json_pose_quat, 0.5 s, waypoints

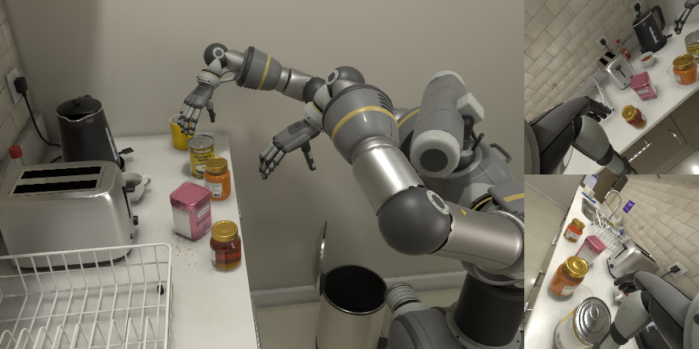R 773 -404 1054, 6 9 -99, 57 81 10, 81, tips 13 -16 100, 18 95 101, 3 96 102, -10 96 99, -24 94 82. L 600 -7 1153, 0 0 -100, -100 0 0, 81, tips 13 10 103, 18 -89 104, 3 -90 105, -11 -90 102, -24 -88 86. Camera 756 782 1663, -11 -83 -55, -99 13 0
{"right": {"position": [0.773, -0.404, 1.054], "rotation": [0.015, 0.301, 0.952, 0.050], "gripper": 0.081, "thumb": [0.013, -0.016, 0.100], "index": [0.018, 0.095, 0.101], "middle": [0.003, 0.096, 0.102], "ring": [-0.010, 0.096, 0.099], "little": [-0.024, 0.094, 0.082]}, "left": {"position": [0.600, -0.007, 1.153], "rotation": [0.000, 0.707, -0.707, 0.000], "gripper": 0.081, "thumb": [0.013, 0.010, 0.103], "index": [0.018, -0.089, 0.104], "middle": [0.003, -0.090, 0.105], "ring": [-0.011, -0.090, 0.102], "little": [-0.024, -0.088, 0.086]}}

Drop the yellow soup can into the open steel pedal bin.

{"right": {"position": [0.776, -0.403, 1.021], "rotation": [0.017, 0.303, 0.952, 0.050], "thumb": [0.013, -0.017, 0.100], "index": [0.018, 0.095, 0.100], "ring": [-0.011, 0.096, 0.099], "little": [-0.024, 0.093, 0.081]}, "left": {"position": [0.600, -0.006, 1.154]}}
